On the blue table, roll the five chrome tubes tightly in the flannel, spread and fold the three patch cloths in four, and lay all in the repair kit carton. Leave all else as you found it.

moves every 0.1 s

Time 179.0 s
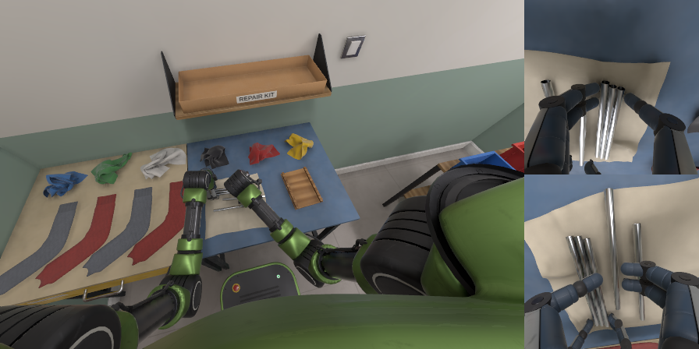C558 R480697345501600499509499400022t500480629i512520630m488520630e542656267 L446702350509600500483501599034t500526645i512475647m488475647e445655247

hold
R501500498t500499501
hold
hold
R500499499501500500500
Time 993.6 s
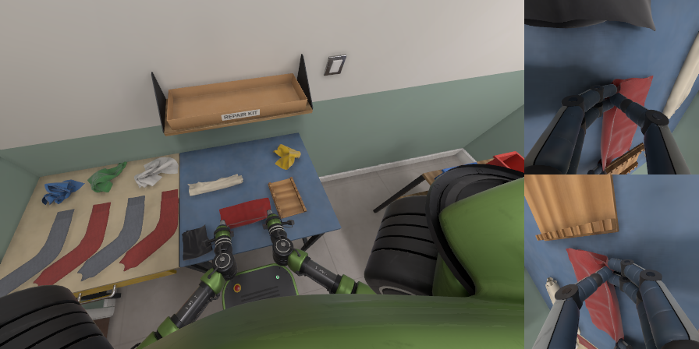C558 R510716324489587549518550415000t500493645i512503647m488501647e587647237 L460716312489587549475450583000t500506644i512498646m488498647e424649203

hold
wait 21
R500501498t500525485i500480488m500481488 L501501498t500478487i500516490m500520488
R501502496t500512493i500492495m500494495 L501502496t500490494i500504496m500507494
R501502495t500495499i500509499m500511499 L501502495t500506500i500489500m500490499
R502501494t500487501i500515500m500514500 L501501494t500514502i500484501m500486500
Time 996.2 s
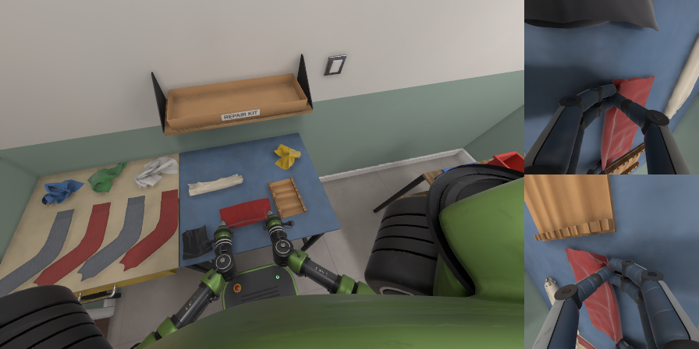C558 R510717323489587549518550415000t500493644i512505646m488503646e587647237 L460717311489587549475450583000t500506643i512496645m488495646e423649203

R502500493t500485502i500516501m500519501 L502500493t500517503i500483502m500483501
R502499491t500489502i500511501m500513501 L502499492t500511502m500488501
R502499490t500496500i500504500m500507500 L502499491i500495500m500495500
R503499489i500502500m500502500 L502499489t500499500i500499500
R503498489t500501500 L502498489t500499500
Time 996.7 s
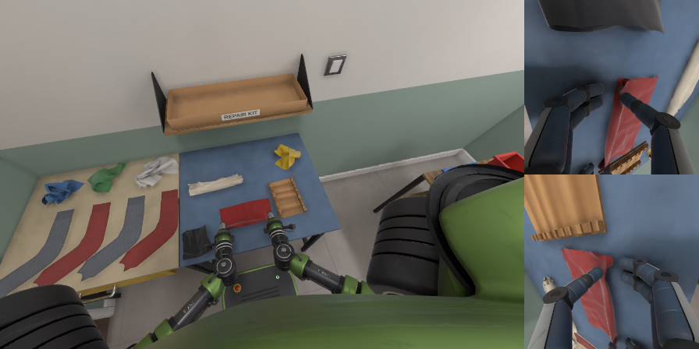C558 R511717319489587549518550415023t500479645i512519646m488519646e591646239 L461717308489587549475450583023t500521645i512481646m488481647e420648204

R503497489 L503497489
R502495490 L502495490
R501492492 L502492492
R501487495 L501487495
R500484498 L501484497
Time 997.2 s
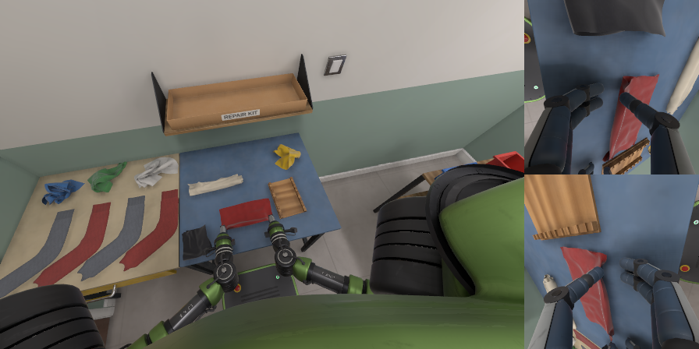C558 R512714315489587549518550415022t500480646i512519646m488519646e595644241 L462714304489587549475450583022t500520645i512481646m488481647e415647204

R500484500 L500484500
R500487501 L500487501
R500491501 L499491502
R500496501
hold
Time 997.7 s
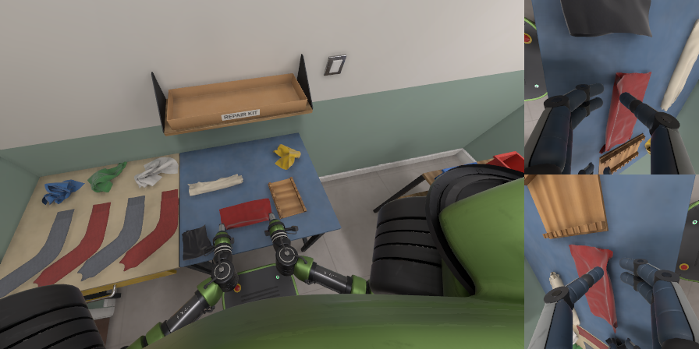C558 R512709316489587548518550415022t500480646i512519646m488519646e596643240 L462709304489587548475450583022t500520645i512481646m488481647e415646203

hold
hold
R497500502498500500500t500495500i500504500m500504500 L502500503498500500500t500505500i500496500m500496500
R494499506495500499500t500493500i500507500m500507500 L503499507495500499500t500507500i500493500m500493500
R489498510491500498500m500506500 L504499513491500498500
R486498514487500497500 L504498518487500497500
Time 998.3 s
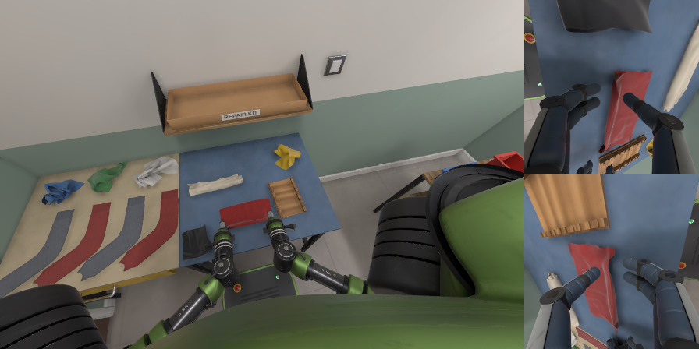C558 R510709317490589544519545413033t500474646i512525646m488525646e593645239 L462709306490589544474455586033t500526646i512476646m488476647e418647203

R484498517484500496500 L505498521484500496500
R483498519483500496500 L505498523483500496500
R483498519482500496500 L505498523482500496500
R484498519482500496500 L504498523482500496500
R486498518482499496500 L503498522482500496500
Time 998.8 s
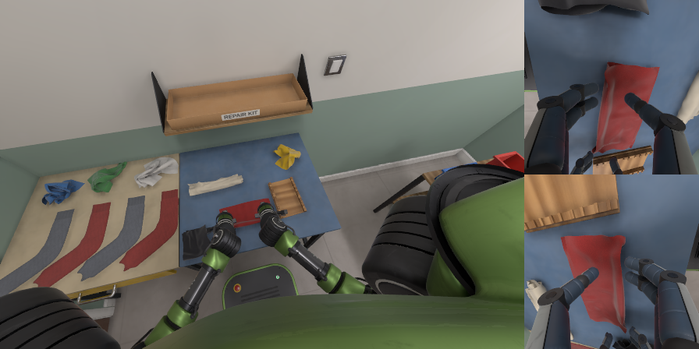C558 R504709324495597523520523405036t500473646i512526646m488526646e575652241 L464709314495597522472477593036t500527646i512474646m488474647e433653211

R488499517482499496500 L502499521482500496500
R491499518483499496500 L500500520483500496500
R492500520485500497500 L498500521486500496500
R493505523 L496505523491500497500
R494511524496500499500 L495511524
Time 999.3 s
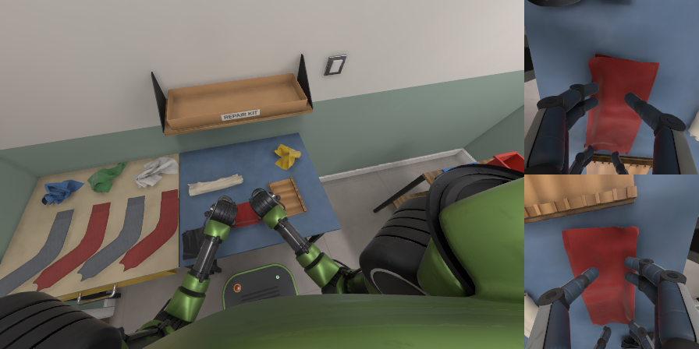C558 R497707332500600496520496402036t500473646i512526646m488526646e556654251 L462707324501600497473504596036t500527646i512474646m488474647e439655226

R496518521499500499500 L495517520
R497521515 L496520515
R498519508 L498519508
R499515503 L499516503
R500509500 L500510500
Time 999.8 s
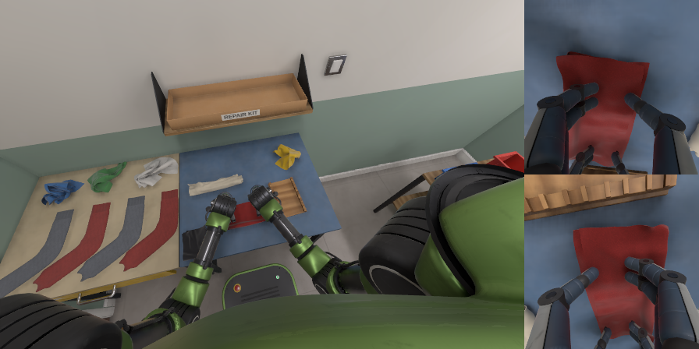C558 R495715338501600495520495402036t500473646i512526646m488526646e551655255 L461715330502600495473505596036t500527646i512474646m488474647e441655232

hold
hold
hold
R500501497500500500500t500490500i500508500m500509500 L501501498t500510500i500492500m500492500
R501501496501500500500t500479499i500517500m500517500 L501501496501501501500t500521500i500483500m500483500
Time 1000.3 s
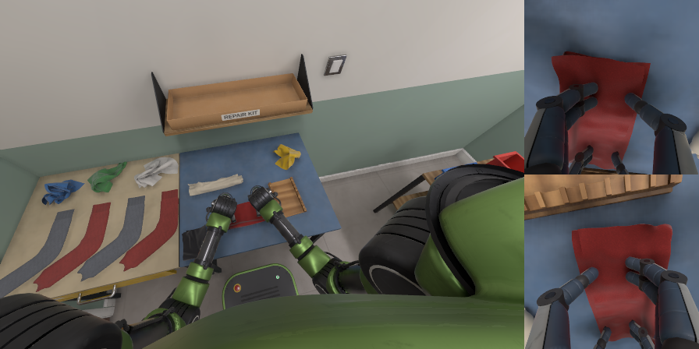C558 R495716338501600496520496402042t500470645i512529646m488530647e551655256 L461716330502600496473504596042t500530645i512471647m488471647e441655233

R501501495t500467498i500524500m500524500 L501500495t500533499i500476500m500476500
R501501495t500465497i500522500m500521500 L501500494t500535497i500478500m500478500
R501501495t500472497 L501501495t500528496
R501500495t500487499m500508500 L501500495t500512498
R502499495t500503501 L501500495t500494502m500496500
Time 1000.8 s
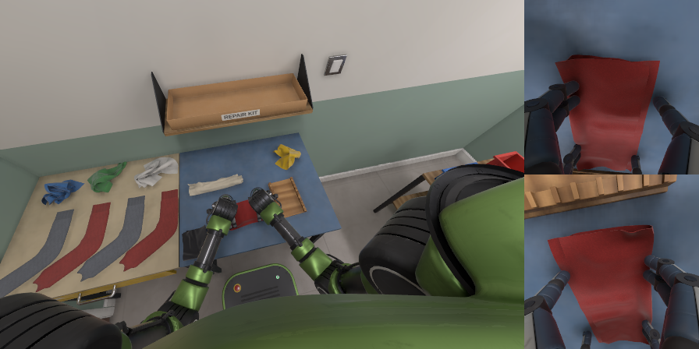C558 R496717336501600497520497402105t500432643i512554647m488553647e553655254 L461716328501600497473503596104t500568643i512447647m488447647e441655230

R501499495501500501500t500508503i500499500m500499500 L502499495t500488503
R501499495t500515503i500493500m500492500 L502499495501500500500t500489502m500498499
R501500495t500520502i500487500m500486500 L502499495t500494501
R501500495t500522501i500485500m500485500 L501500495t500495501i500504500m500503500
R501500495t500515500 L501500496t500491501i500508500m500508501
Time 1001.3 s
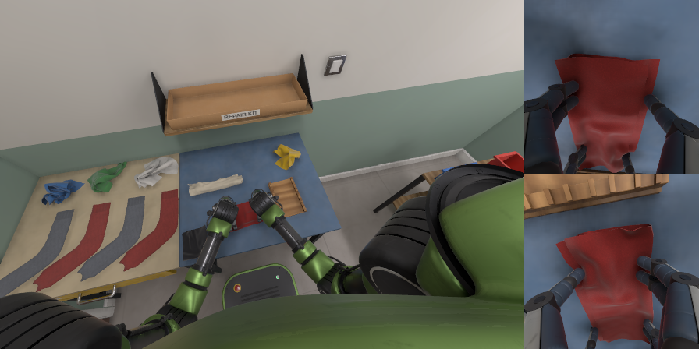C558 R496716335500600498520498402068t500455646i512541647m488540647e554655252 L462716326501600497473503596091t500555646i512448647m488446646e440655229

R501501495t500509499i500491499m500491499 L501500496t500499500i500499500m500501500
R501501495t500506499i500492499m500492499 L501500495t500502500i500497500
R501500494 L501500495
R502500494i500495500m500496500 L501500495t500504500m500498500
R501500495m500497500 L501500495
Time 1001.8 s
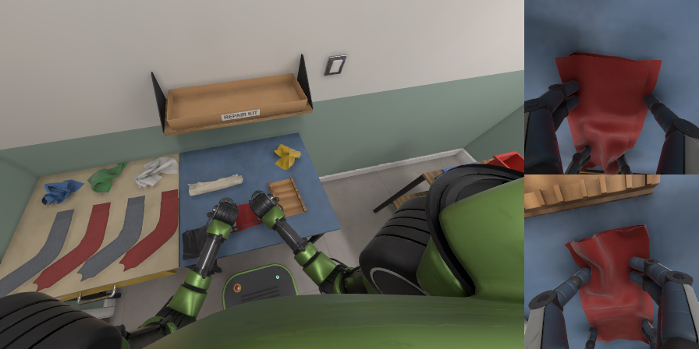C558 R496716333500600498520498402052t500463645i512532646m488532646e555654251 L462716325501600498473502596092t500555646i512447647m488447646e440655227

R501500495 L502500495t500501499
R501500495 L502499495501500500500
R501500495
L501499497t500499500
hold
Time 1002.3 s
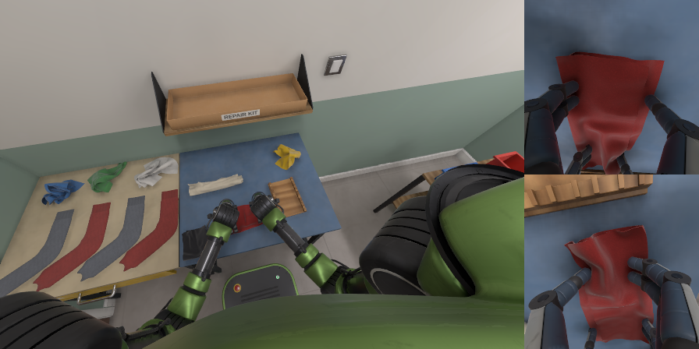C558 R497716331500600498520498402050t500463645i512530646m488530646e556654250 L463716323501600498473502596093t500556645i512447647m488446647e439655226

R501498499 L500497498
R501495499 L500494499
R500489499501500500500 L500489499
R500484499t500499501i500507501m500507501 L500485499
R500482499t500490501i500515501m500515501 L500483499
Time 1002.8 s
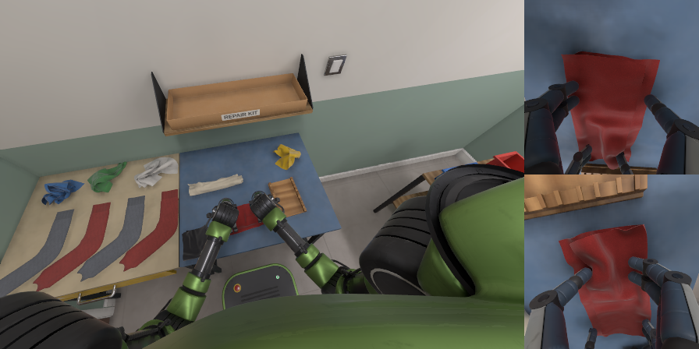C558 R497713331500600499520499402053t500463646i512533647m488533647e557654250 L463712323501600498473502596092t500556645i512446647m488446647e439654225

R500483499t500482500i500522500m500523500 L500483499
R500488500i500518500 L500488499
hold
hold
Rm500502500
hold
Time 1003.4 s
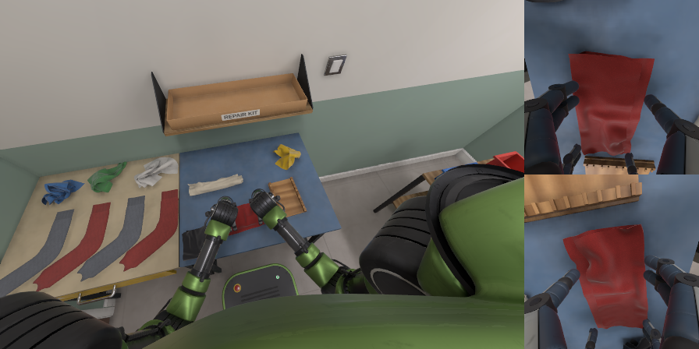C558 R497709331500600498520498402091t500445645i512553647m488554646e557654250 L463709323501600498473502596092t500556645i512446647m488446647e439654225

Rt500505500i500497500m500495500 Lt500495500i500504500m500504500
R499498499500503500500t500512500i500489500m500488500 L497497499500499500500t500487500i500512500m500512500
R498496499500507500500t500513500i500489500m500488500 L493495499500498499500t500487500m500512500
R496493499500512500500t500512500i500489500m500488500 L488492499501498499500t500487500i500512500m500512500
R495491499501516500500t500512500i500488500m500488500 L483489498501497498500t500487500i500512500m500512500
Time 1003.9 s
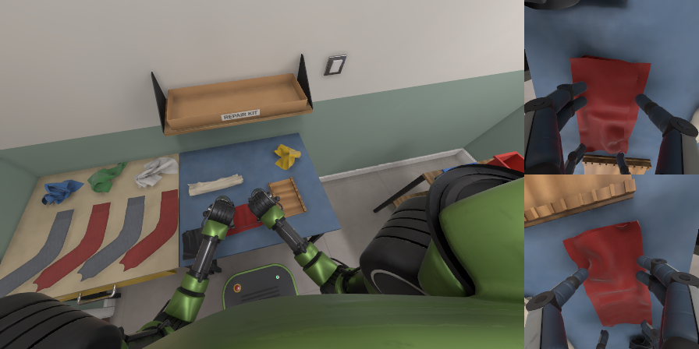C558 R496708331500600498511498401065t500459645i512542647m488540646e556654251 L460707323502600499472502596065t500541645i512459647m488459647e439654225

R493490499501520500500t500511500i500488500m500488500 L479487498501497498500t500488500i500512500m500512500
R493491499501522500500t500505500i500490500m500495500 L477486499501496497500t500489500i500512500m500512500
R492492498501522500500t500504500i500495500m500495500 L476486499502496498500t500496500i500503500m500503500
R491494498501522499500t500503500m500498500 L475487500502496498500t500487497i500510498m500510498
R490496497501523499500t500509498i500495499m500494499 L475488500502496498500t500498500i500502500m500502500
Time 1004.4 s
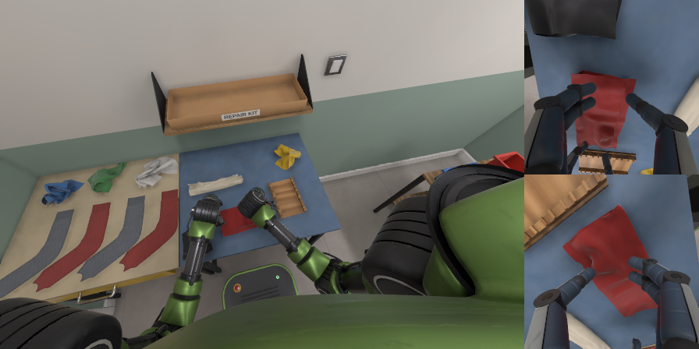C558 R493704331500600500482500402046t500468645i512531647m488531647e553655255 L451702323505600501467501594041t500529645i512471647m488470646e440654221

R489498496500523500500t500502500i500497500m500498500 L476489500502496497500t500490497i500509498m500509498
R488499496500523500500t500499500i500499500 L478489501502495497500t500504502i500499501m500499501
R486501495500523500500 L478490501502495497500m500499501
R485502494500523500500m500501500 L478491501502495497500
R484502494500523500500 L478492501502495497500
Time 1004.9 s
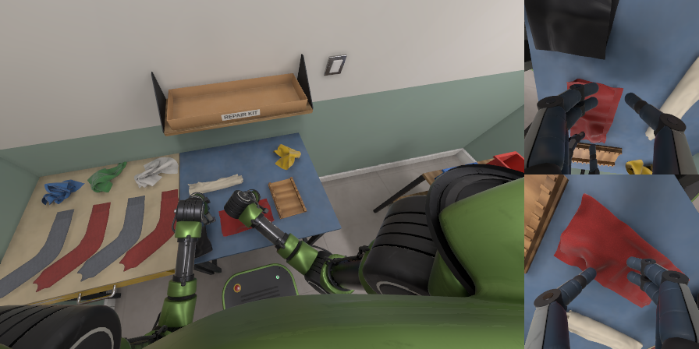C558 R487705329500600501446500416043t500469645i512529647m488530646e546655261 L440697324511599505460500591037t500528646i512473647m488473647e442654220

R484503494500522500500 L478492501502495497500
R485503494500522500500 L478492502502496497500
R487504495499523500500 L479493502502496497500
R490504496499523500500 L480493502502495497500
R494506497499523500500 L480494502502495497500
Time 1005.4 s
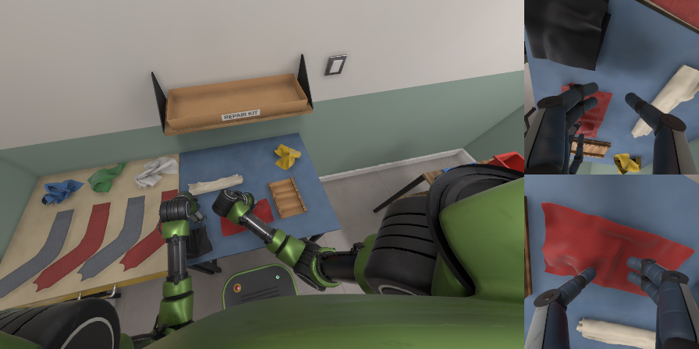C558 R481707327500600500420500440043t500469645i512529647m488530646e538654266 L430694325515598508453500588038t500528646i512473647m488473647e444654221

R498508498499522500500 L478494502502494496500
R500512499499521501500 L478495501503494496500
R500514500500520501500 L480496500503494496500
R501514499500516501500 L484498500502496497500
R501511499500512500500 L489498500502497497500
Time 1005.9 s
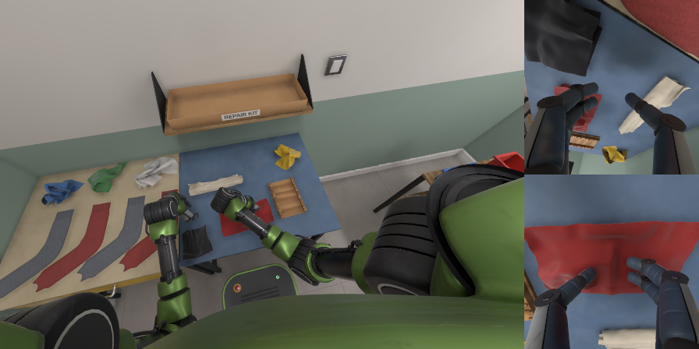C558 R481708325499600500406499465043t500469645i512529647m488530646e535649267 L423689323521597513446500584038t500528646i512473647m488473647e446650220

R501507499500507500500 L494499500
hold
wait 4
L501499499
L502499499
hold
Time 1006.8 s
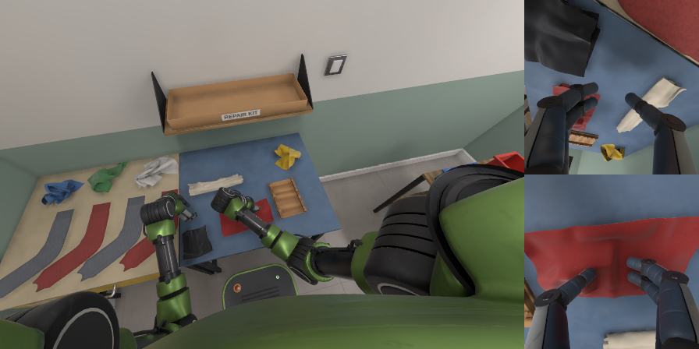C558 R481710325499600500405499469043t500469645i512529647m488530646e534649268 L422689324522597514445500584038t500528646i512473647m488473647e447650220

hold
hold
R500502500
R500505500
R500508500
R501508500
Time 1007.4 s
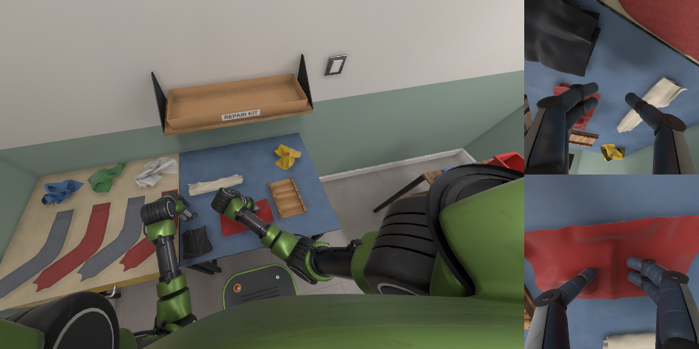C558 R480715327499600500405499470043t500469645i512529647m488530646e533653270 L421693326522597514445500584038t500528646i512473647m488473647e445654223

R501506500
R501504499500500501500
hold
hold
Ri500501500
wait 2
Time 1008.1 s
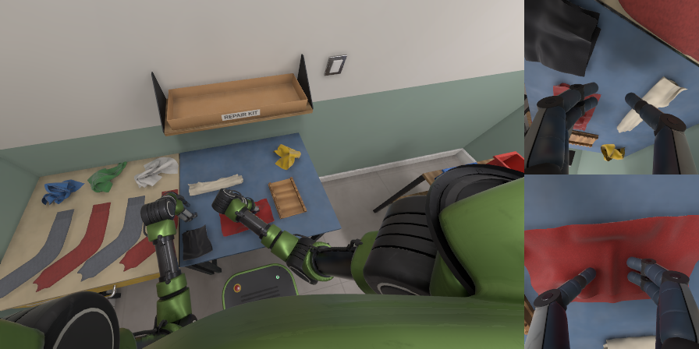C558 R480716328499600500405499469043t500469645i512529646m488530646e533653271 L421693326522597514445500584038t500528646i512473647m488473647e445654223

Rt500504500i500495500m500495500
hold
hold
Rt500504500i500495500m500496500
Rt500504500i500495500m500496500
Rm500496500
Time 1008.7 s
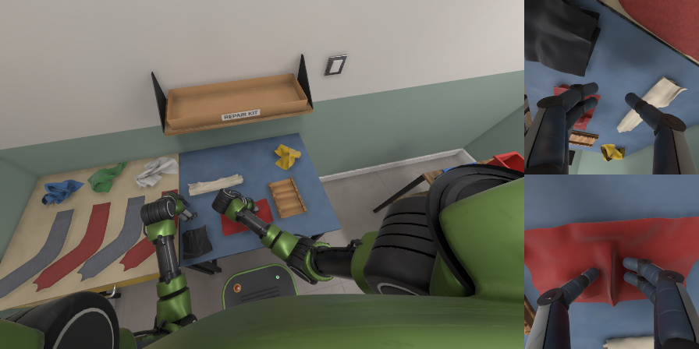C558 R480716328499600500405499469033t500474645i512523646m488524646e533653271 L421693326522597514445500584038t500528646i512473647m488473647e445654223

Rt500504500i500495500m500496500
Ri500496500m500496500
Rt500504500i500496500m500496500
Ri500496500m500496500
Rt500503500i500496500m500496500
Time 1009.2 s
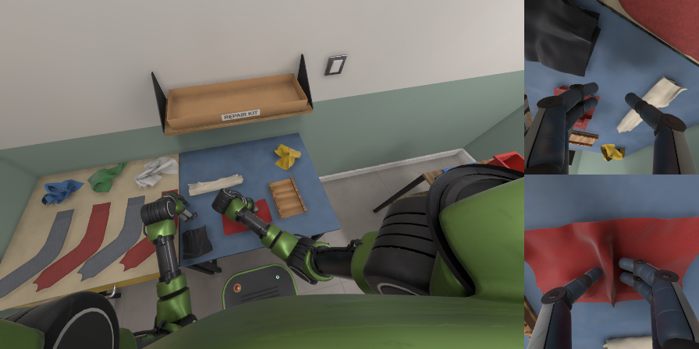C558 R481713325498600500405498469022t500479645i512518646m488518646e534649268 L422689324522597514445500584038t500528646i512473647m488473647e447650220

Rt500503500i500496500m500496500
Ri500496500m500496500
Rt500503501i500496501m500496501
Rt500503501i500496501m500496501
R501502499t500504500i500496500m500495500
